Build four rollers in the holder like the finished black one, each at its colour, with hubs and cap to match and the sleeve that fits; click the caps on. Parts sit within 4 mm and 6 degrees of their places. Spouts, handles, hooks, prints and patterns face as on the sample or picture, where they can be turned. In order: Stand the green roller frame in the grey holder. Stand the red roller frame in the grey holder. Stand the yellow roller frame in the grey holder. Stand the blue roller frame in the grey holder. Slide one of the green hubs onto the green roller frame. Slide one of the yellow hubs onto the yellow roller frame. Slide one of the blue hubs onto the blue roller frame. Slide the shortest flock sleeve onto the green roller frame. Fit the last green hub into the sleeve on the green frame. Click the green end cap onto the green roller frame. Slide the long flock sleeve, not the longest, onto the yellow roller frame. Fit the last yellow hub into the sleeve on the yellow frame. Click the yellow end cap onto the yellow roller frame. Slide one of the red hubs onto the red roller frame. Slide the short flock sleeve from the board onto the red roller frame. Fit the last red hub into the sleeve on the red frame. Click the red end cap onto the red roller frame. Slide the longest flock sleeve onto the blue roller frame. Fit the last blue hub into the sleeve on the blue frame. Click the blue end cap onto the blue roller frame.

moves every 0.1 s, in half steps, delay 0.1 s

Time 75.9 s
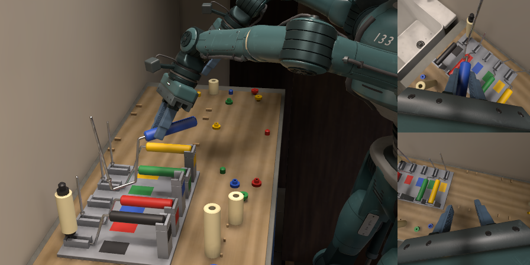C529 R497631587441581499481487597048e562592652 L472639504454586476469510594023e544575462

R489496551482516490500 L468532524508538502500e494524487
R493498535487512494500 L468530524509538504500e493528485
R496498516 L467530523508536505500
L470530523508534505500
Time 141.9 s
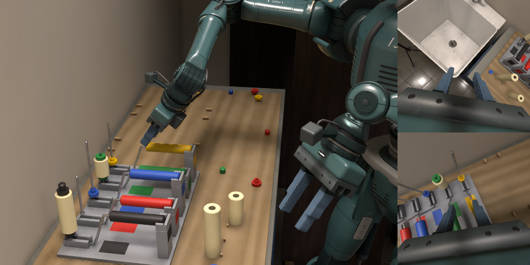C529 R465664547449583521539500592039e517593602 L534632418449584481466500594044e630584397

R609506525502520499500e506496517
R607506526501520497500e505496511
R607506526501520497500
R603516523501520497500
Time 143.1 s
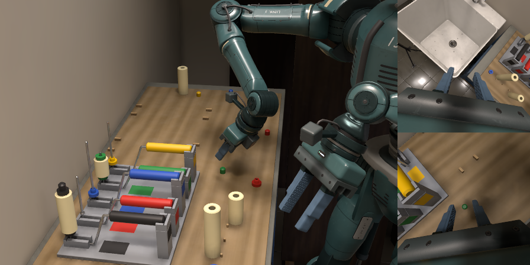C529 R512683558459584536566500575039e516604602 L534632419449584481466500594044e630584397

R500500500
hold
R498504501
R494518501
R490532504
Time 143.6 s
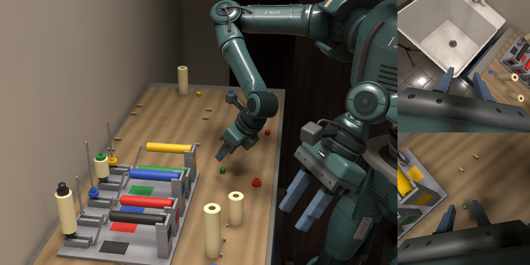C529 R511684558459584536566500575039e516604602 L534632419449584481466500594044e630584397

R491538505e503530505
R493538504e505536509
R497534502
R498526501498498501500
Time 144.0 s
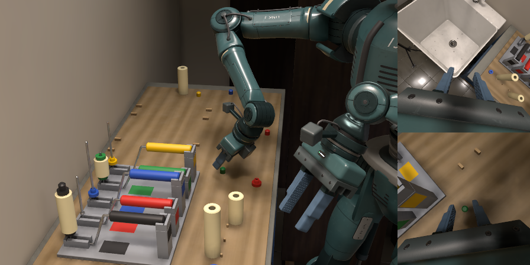C529 R510691559459584536566500575039e517610603 L534632418449584481466500594044e630584397

hold
R500502500500500500500
hold
R500500500500500500461
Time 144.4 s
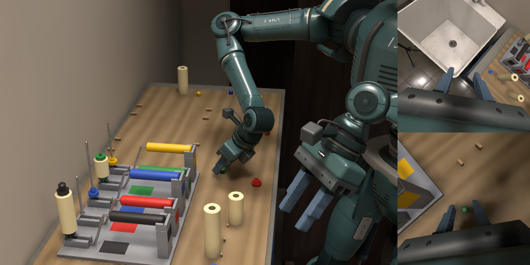C529 R509695559458584536565500576039e517612603 L534632419449584481466500594044e630584397

hold
hold
hold
hold
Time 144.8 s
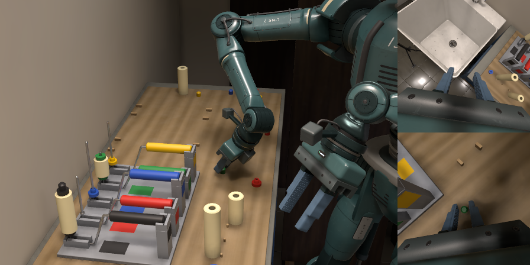C529 R509695559458584536565500576019e517612603 L534632419449584481466500594044e630584397

hold
R500494500
R499478498
R499458498
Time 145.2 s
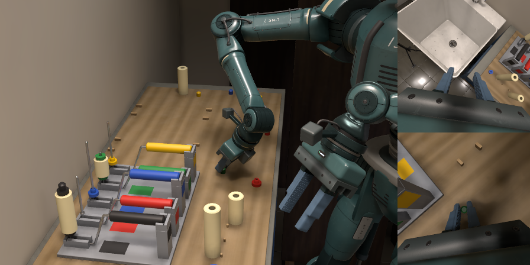C529 R509694559458584535565500576015e517612603 L534632419449584481466500594044e630584397

R496438500
R484426496500498500500
R460422485501494502500
R439426477501490502500e500448500
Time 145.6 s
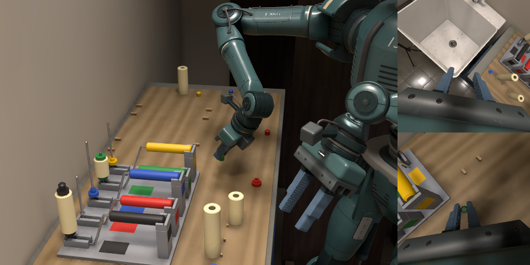C529 R508682559458584535565500576015e518606606 L534632419449584481466500594044e630584397

R424430471500488500500
R418434470500488500500
R415436468500488500500
R412442467501486502500
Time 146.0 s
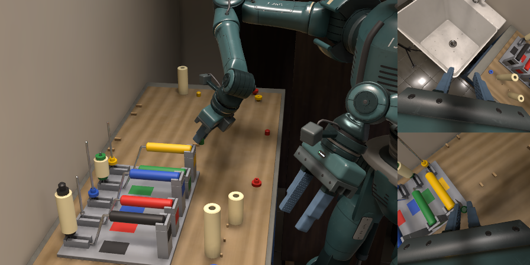C529 R493667553456584532558500581015e518596606 L534632418449584481466500594044e630584397

R406452466501486502500
R403464463500484500500e493484469
R400476463498484501500e491490463
R399488461498484501500e489502455
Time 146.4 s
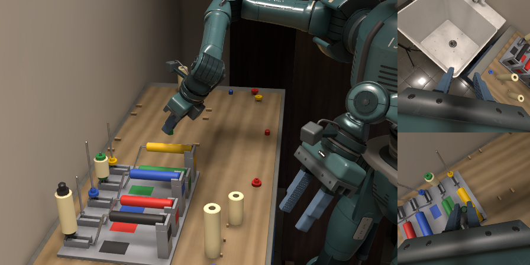C529 R473656546453584527550500587015e517592601 L534632418449584481466500594044e630584397

R397500462500484500500e487510445
R398512464501484502500
R404526474499488503500
R417536487498490501500
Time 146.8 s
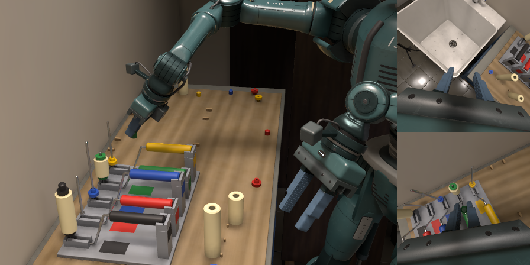C529 R451655538450584522539500592015e514593590 L534632419449584481466500594044e630584397

R439540500
R462534507
R483520506
R497506502
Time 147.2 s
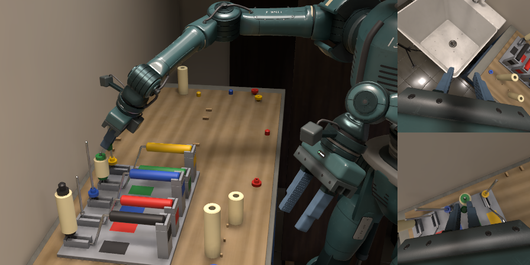C529 R437662537449584519535500594015e513600582 L534632419449584481466500594044e630584397

hold
hold
R499502503
R495502503
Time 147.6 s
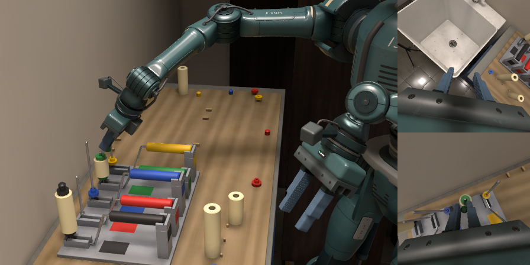C529 R436662537449584519535500594015e513600581 L534632419449584481466500594044e630584397

R491502505
R490502504
R491502505
R491500505
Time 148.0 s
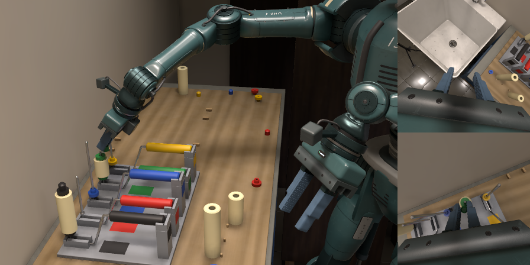C529 R435663538449584519535500594015e513601581 L534632418449584481466500594044e630584397

R491500505
R491502505
R491502505
R491500505
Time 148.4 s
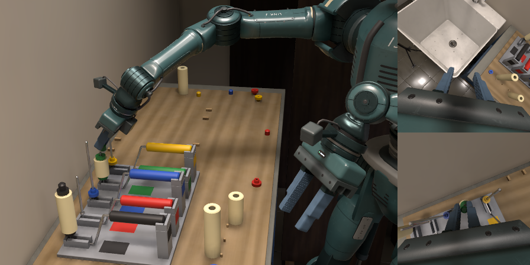C529 R433663540449584519535500594015e513602580 L534632418449584481466500594044e630584397

R490502504
R490504504
R495508503
R497510502
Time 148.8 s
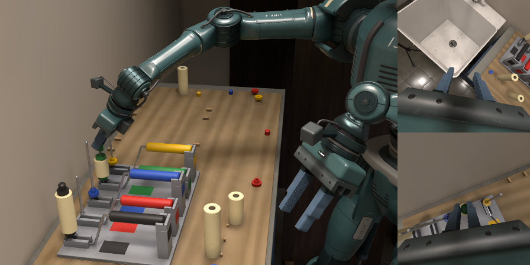C529 R431664541449584519535500594015e513602580 L534632418449584481466500594044e630584397

R498510501
R500510500
R501510497
R501512497
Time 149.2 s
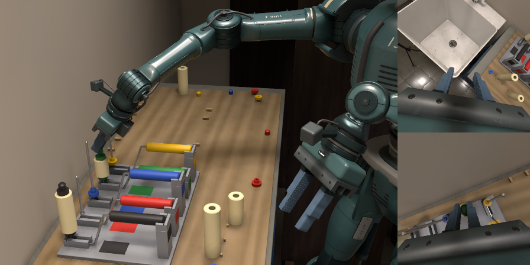C529 R431665541449584519535501594015e513603579 L534632418449584481466500594044e630584397

R498512497
R498510497
R499510498
R500516500
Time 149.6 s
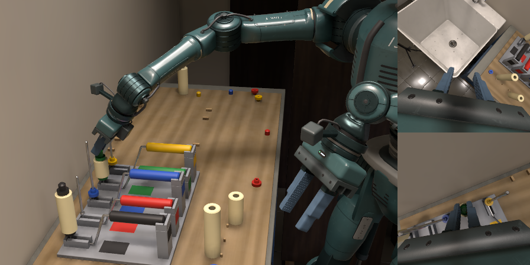C529 R430667540448584519535501594015e513605578 L534632418449584481466500594044e630584397

R501520502
R501524502
R501530502
R501534502
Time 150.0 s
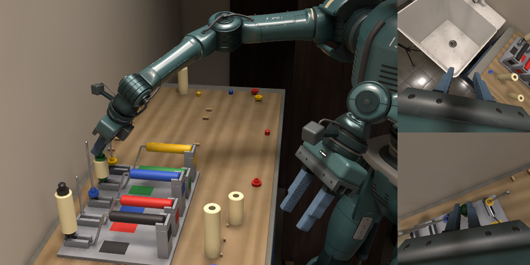C529 R430667540447583519535501594015e513605578 L534631419449584481466500594044e630584397

R501534502
hold
hold
R502520503
R502514503
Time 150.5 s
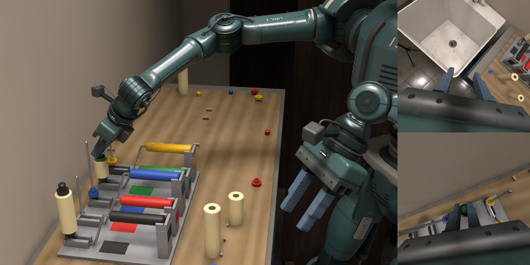C529 R430668539447583519535501594015e513606577 L534632418449584481466500594044e630584397

R501508502
R501504502501500497511
R501502502
hold
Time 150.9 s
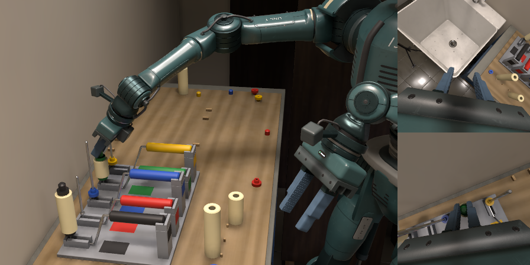C529 R430669540448584519535501594019e513606578 L534632418449584481466500594044e630584397

hold
R500496500
R500486500
R500476500
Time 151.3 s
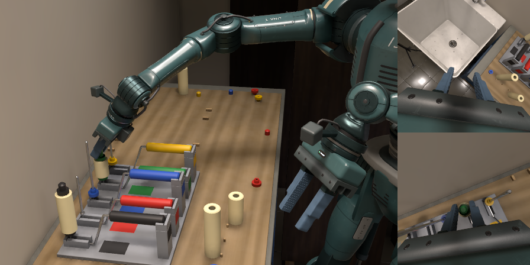C529 R430668540449584519535500594026e513605578 L534632418449584481466500594044e630584397

R500470500
R500470500
R500482500
hold
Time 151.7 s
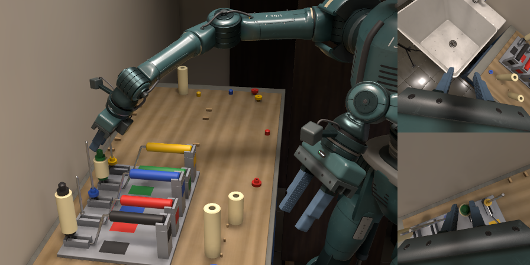C529 R431663540449584519535500594026e513602579 L534632419449584481466500594044e630584397

R500500500
R500500500500500500474
hold
hold
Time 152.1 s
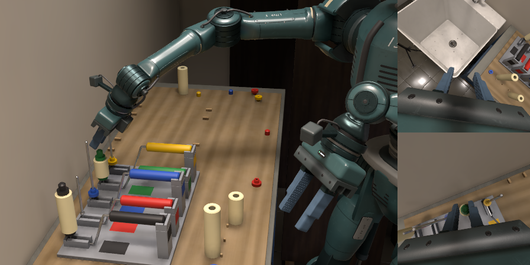C529 R431662540449584519535500594017e513602579 L534632419449584481466500594044e630584397

hold
hold
hold
R500504500
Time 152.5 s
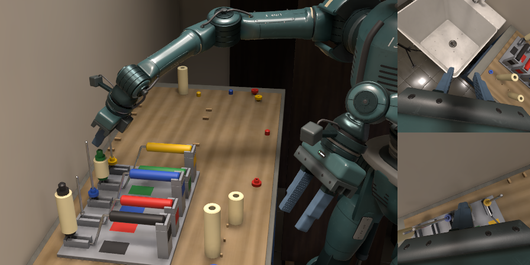C529 R431662540449584519535500594000e513602579 L534632419449584481466500594044e630584397

R500514500
R500520500
R500522500
R500520500
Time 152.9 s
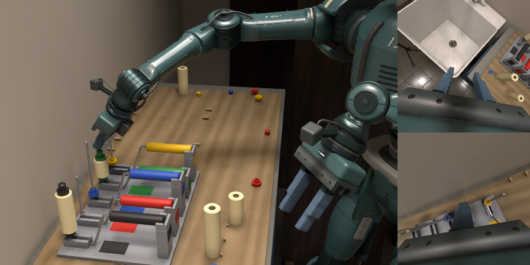C529 R430665540449584519535500594000e513603578 L534632418449584481466500594044e630584397

R500526500
R501534502
R501540502
R500542504
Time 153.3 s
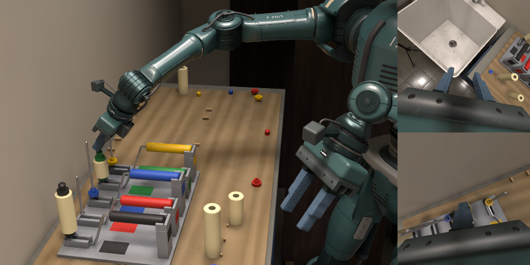C529 R430665539447583519535501594000e513604578 L535631418449584481466500594044e630584397

R500542504
hold
hold
R502532503
R502522503
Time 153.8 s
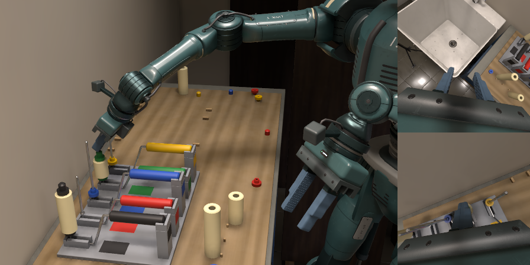C529 R430665539446582519535501594000e513604578 L535631418449584481466500594044e630584397

R500512504
R500504504
R499502503
R500502500499500498530
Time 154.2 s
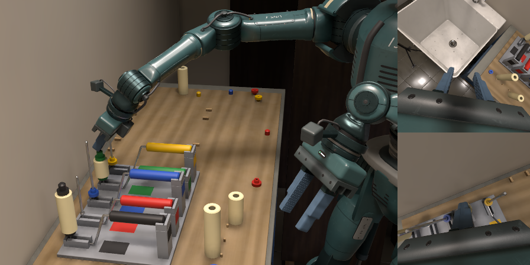C529 R431665540448584519535500594000e513604578 L534632418449584481466500594044e630584397

R500502500500500500500
hold
hold
hold
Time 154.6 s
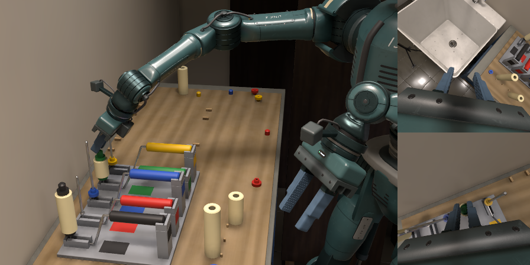C529 R431665540449584519535500594021e513604578 L534632418449584481466500594044e630584397

hold
R500496500
R500480500
R498462501500500500528
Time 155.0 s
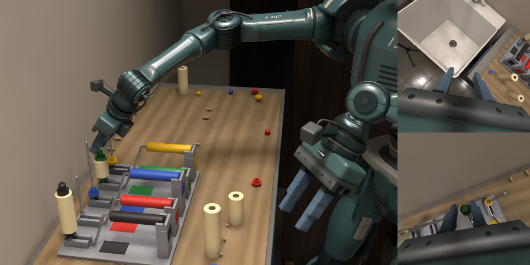C529 R431665540449584519535500594030e513604578 L534632418449584481466500594044e630584397

R499448503
R502444508
R509456527
R517472551500498500500
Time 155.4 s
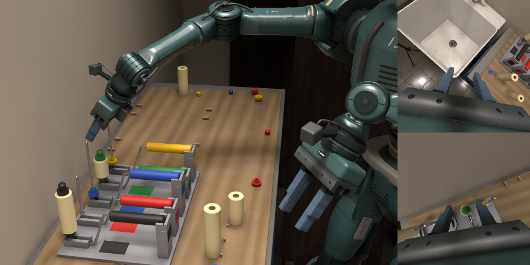C529 R431654541448584519535501594056e513599581 L534632418449584481466500594044e630584397

R524484577e512474589
R530486594500498500500
R532488602500496500500
R532488602
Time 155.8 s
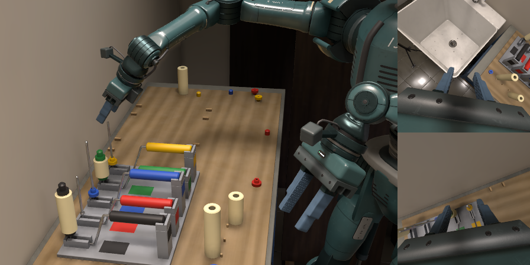C529 R437650558448583518534501594058e516593599 L534632418449584481466500594044e630584397

R532488602502496499500
R533488600
R533490600500498500500
R532490602500496500500
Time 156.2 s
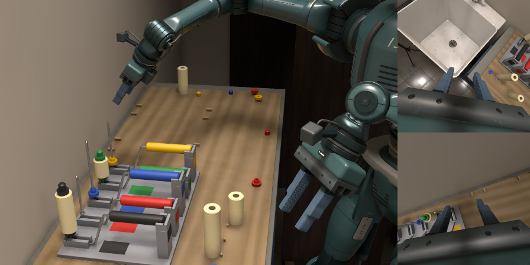C529 R444647580447583517531500595058e525593620 L534632418449584481466500594044e630584397

R532492602
R532494602500498500500
R532498602500498500500
R532502602502496499500
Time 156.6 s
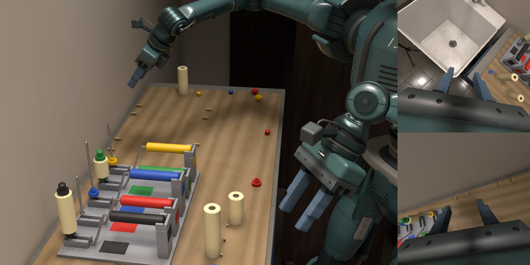C529 R452646602447583515529501596058e538595637 L534632418449584481466500594044e630584397

R532506602
R531508601500498500500
R531510601500496500500
R532514602
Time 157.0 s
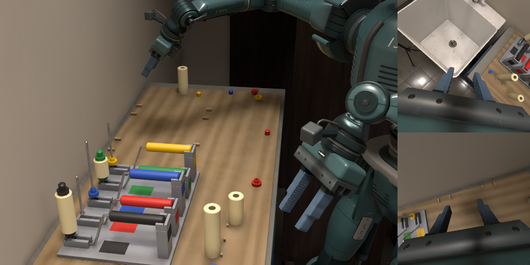C529 R459647624447583514526500597058e553600648 L534632418449584481466500594044e630584397

R532518602500498500500
R534520601500498500500
R533522600500496500500e554522516
R532524598e547524511
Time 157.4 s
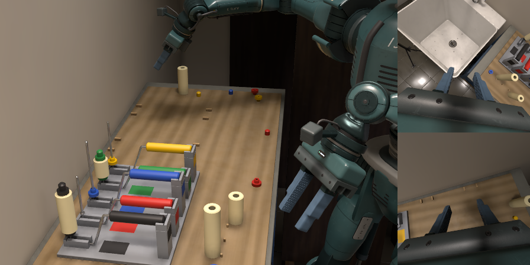C529 R466651646446583513524501597058e567604654 L534632419449584481466500594044e630584397

R532526598500498500500e543520509
R532528598502496499500e536516506
R533528600502496499500
R530526599
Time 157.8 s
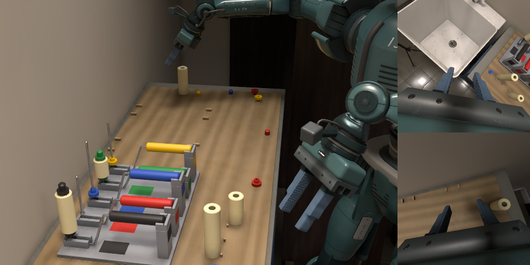C529 R473657667446584511521500598058e577608656 L534632419449584481466500594044e630584397

R532526598500498500500
R530524592500496500500
R523520573
R516512549503498501500
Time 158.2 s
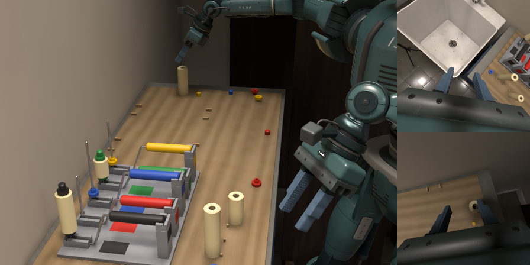C529 R480663687446584510519501598058e580610657 L534632419449584481466500594044e630584397

R507506524
R502502508
hold
hold
R496516500
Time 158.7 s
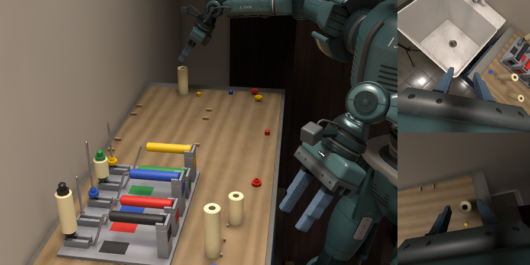C529 R482664692445583510518500598058e580610657 L534632418449584481466500594044e630584397

R492534502497500499500e484506496
R491544501
R491544501497500499500
R497540502
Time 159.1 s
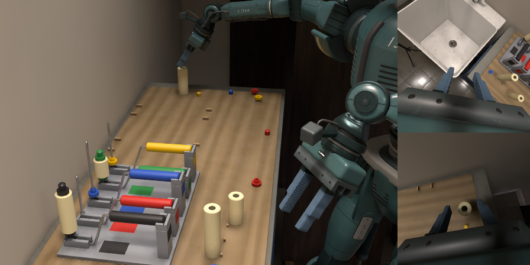C529 R480670692446583509518501598058e577610656 L534632419449584481466500594044e630584397

R500530500
R502516499
R500504500
hold
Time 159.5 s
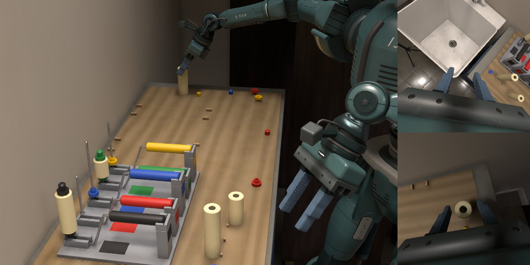C529 R480677692446584509519502598058e574610656 L534632419449584481466500594044e630584397

R500500500500500500471
hold
hold
hold
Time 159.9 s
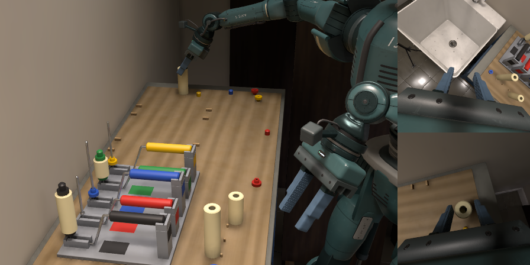C529 R480677692446584509518502598043e574610656 L534632419449584481466500594044e630584397

hold
hold
R500498500
R500482500500500500492
R499468498
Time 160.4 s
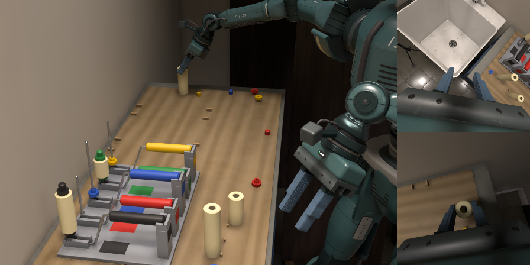C529 R480676692446584509518502598035e574610656 L534632419449584481466500594044e630584397

R498466489
R494470475
R488474449
R482474424e511500503
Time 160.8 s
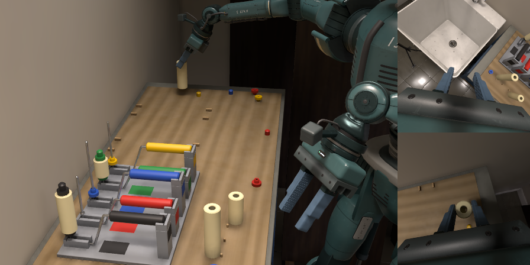C529 R479669689446584509519502598035e577609656 L534632419449584481466500594044e630584397

R479472408e510504501
R478470403500500500500
R477470401
R476472400
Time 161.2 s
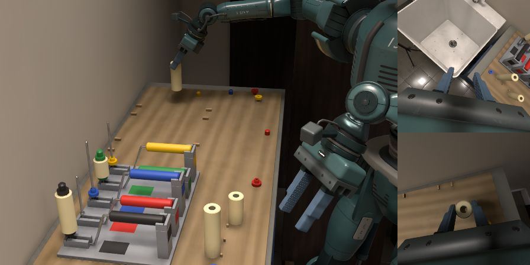C529 R474663669446584509519501598035e578609656 L534632419449584481466500594044e630584397

R477472401
R477470401
R477472401
R476470400
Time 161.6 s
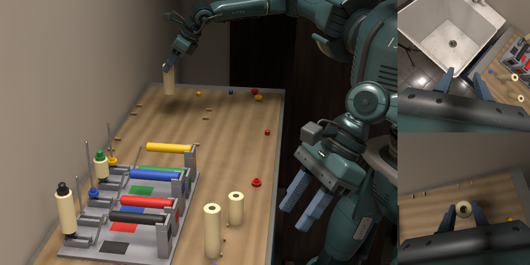C529 R469656648446584509519501598035e573606656 L534632419449584481466500594044e630584397

R477472401
R477470401
R477472401
R477470401
